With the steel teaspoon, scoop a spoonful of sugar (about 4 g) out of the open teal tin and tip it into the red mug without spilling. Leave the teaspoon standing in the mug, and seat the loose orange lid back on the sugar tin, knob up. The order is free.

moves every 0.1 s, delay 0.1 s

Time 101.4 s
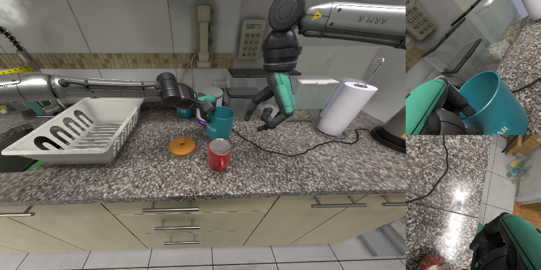C539 R535550324453588512580548464018t515524624i515570625m507544574r490540566l479539559e601505274 L503568357518596524443530423000t514461623i517449625m507455563r490458556l478459551e409514281

L454498510500481500500
L454498510500481500500e482502488
L454498510500481500500e485500489
L454498510501480500500e486500489
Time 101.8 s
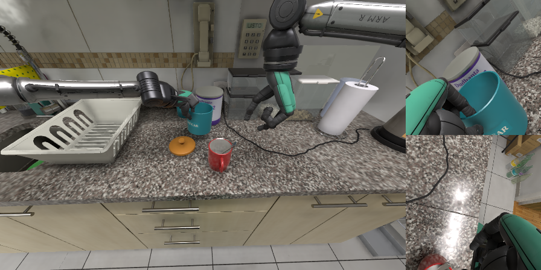C539 R535550324453588512580548464018t515524624i515570625m507544574r490540566l479539559e601505274 L486568361512596527463529412000t515461623i517449625m507455563r490457556l478458551e403515277

L454498510501480500500e488500490
L454500510500481500500e489502491
L454498512500481500500e491503493
L454499514500481500500e495502496
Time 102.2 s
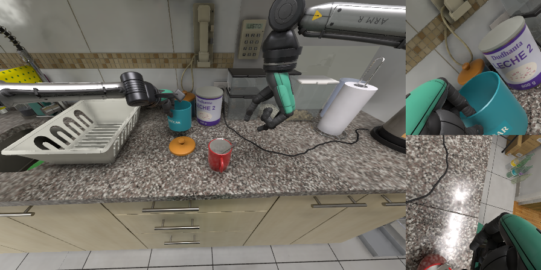C539 R535550324453588512580548464018t515524624i515570625m507544574r490540566l479539559e601505274 L465568366503596529492529405000t515461623i517449625m507455563r490457556l478458551e397516272

L458500519501482500500e500500500
L467504532501487500500
L479507544500493501500
L488511550500497501500
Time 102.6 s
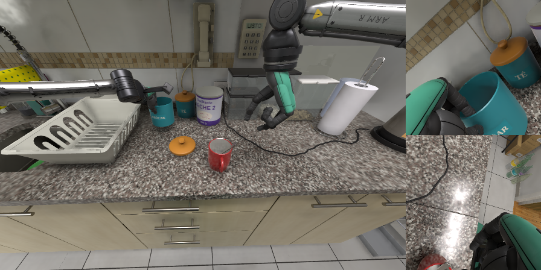C539 R535550324453588512580548464018t515524624i515570625m507544574r490540566l479539559e601505274 L450569375497596529512530405000t515461623i517449625m507455563r490457556l478458551e398517274

L493511550
L496511544e531511522
L498511534
L499512519
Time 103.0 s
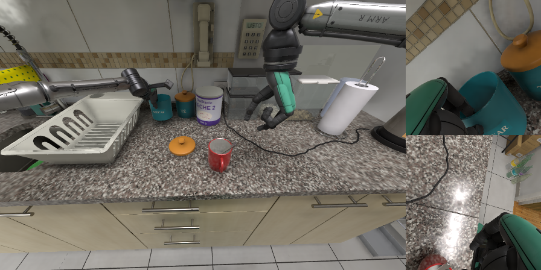C539 R535550324453588512580548464018t515524624i515570625m507544574r490540566l479539559e601505273 L445574394496596528515528405000t515461623i517449625m507455563r490457556l478458551e409522283

L500513506
L501508501
hold
hold
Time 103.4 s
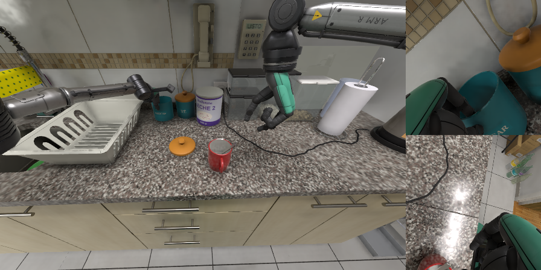C539 R535551324453588512580548464018t515524624i515570625m507544574r490540566l479539559e601505274 L445579400496596529515529405000t515461623i517449625m507455563r490457556l478458551e414525286

L501498499
hold
hold
hold
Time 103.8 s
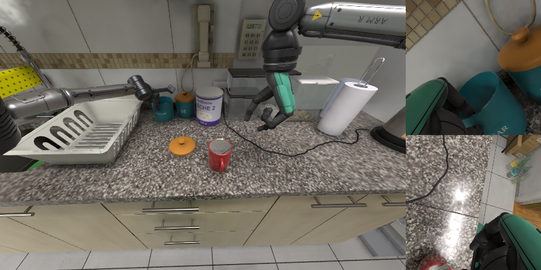C539 R535550324453588512580548464018t515524624i515570625m507544574r490540566l479539559e601505274 L445579400496596529514529406000t515461623i517449625m507455563r490457556l478458551e414525286

hold
hold
L498499501
L496499502
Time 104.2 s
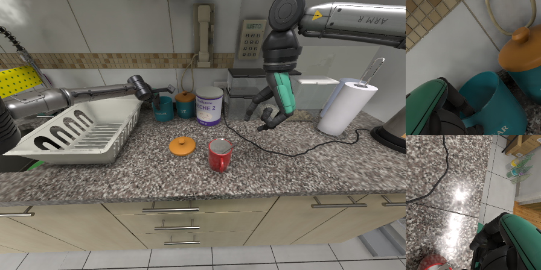C539 R535550324453588512580548464018t515524624i515570625m507544574r490540566l479539559e601505274 L445579400496596529514529406000t515461623i517449625m507455563r490457556l478458551e414525286

L497501502
L499503500
L500504499
hold
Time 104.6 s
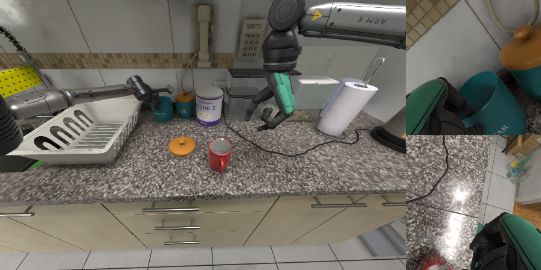C539 R535550324453588512580548464018t515524624i515570625m507544574r490540566l479539559e601505274 L444580400496596529514530406000t515461623i517449625m507455563r490457556l478458551e414526286

L500500500
L500499500
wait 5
Lt503486495i502514494
Lt500498499i500502499
Lt500501500i500499500
L500500500t500501500i500499500
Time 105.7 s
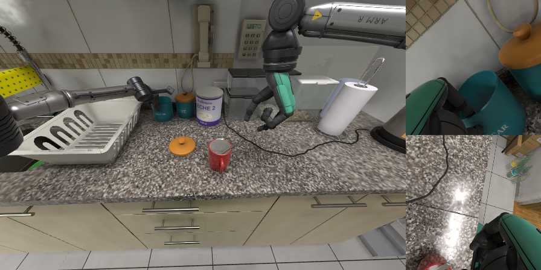C539 R535550324453588512580548464018t515524624i515570625m507544574r490540566l479539559e601505274 L444581400496595529514530406000t515462623i517448625m507455563r490457556l478458551e414526287

Lt500501500i500499500
Lt501502500i500498500
Lt501508500i499490499m500501503r500502502l500501502
Lt501511501i499488500m500502504r500501504l500501503
Lt500507500m500501507r500503504l500501503
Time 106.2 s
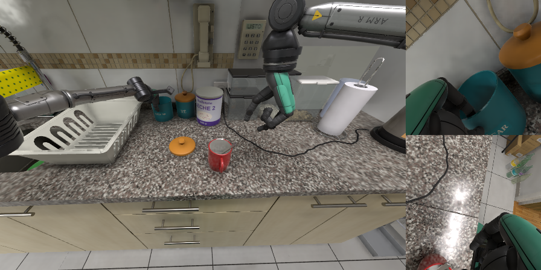C539 R535550324453588512580548464018t515524624i515570625m507544574r490540566l479539559e601505274 L444581400496595530514530406001t515466624i516445625m507455564r490457556l478458551e414526287

Lt499501501r500501506l501502505
Li499499500r500501503l500501503
Lt500499500m500500502r500500502l500500503
Lm500500502r500500502l500500502
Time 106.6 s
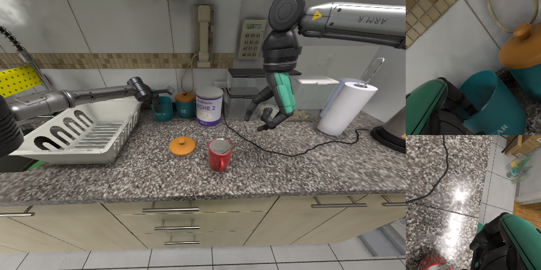C539 R535550324453588512580548464018t515524624i515570625m507544574r490540566l479539559e601505274 L444581400496595529514530406012t515472625i515435625m507456570r490460562l478460556e414527287

Lm500500502
Lm499500502r500500502
L500496500m499500502r500500502l501500501
L500488499
L500479499
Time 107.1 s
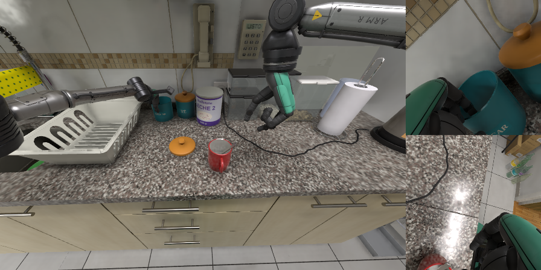C539 R535550324453588512580548464018t515524624i515570625m507544574r490540566l479539559e601505274 L444580400496595529514530406011t515472624i515435625m506457573r490460565l478460558e414526287

L500473499l500501501
L500472500
L500477500
L500484500
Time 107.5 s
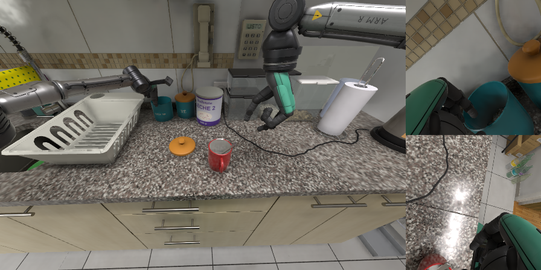C539 R535550324453588512580548464018t515524624i515570625m507544574r490540566l479539559e601505274 L444571400496595530514530406011t515472624i515435625m506457574r490460566l479461560e413523286

hold
hold
hold
hold
L505496491500497497500t500502500i500498500
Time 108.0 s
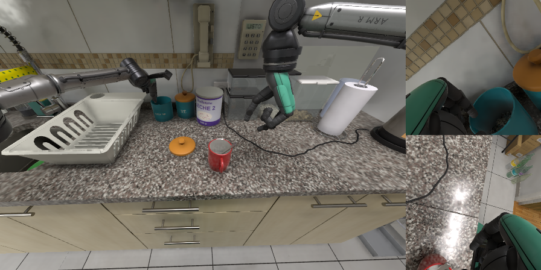C539 R535550324453588512580548464018t515524624i515570625m507544574r490540566l479539559e601505274 L444567400496595529514530406011t515472624i515435625m506457574r490460566l478461560e413522285

L511492481500494493500t500508500i500492500e489490492
L519487469500491488500t500512500i500488500e483487487
L524486461500489485500t500510500i500490500e481488486
L530485454501486482500e481491485
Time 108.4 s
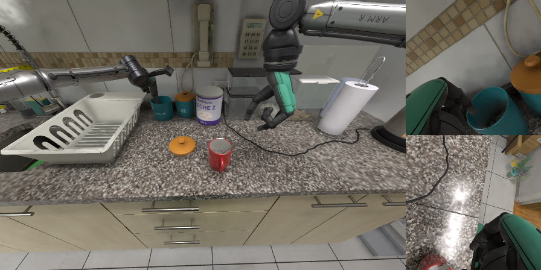C539 R535550324453588512580548464018t515524624i515570625m507544574r490540566l479539559e601505274 L448564393502596530524528407022t515479624i515427625m506457574r490460566l478461560e409518282

L532491449500485480500e484493487
L534500447500484480500
L534508447500484480500
L533519448499485480500
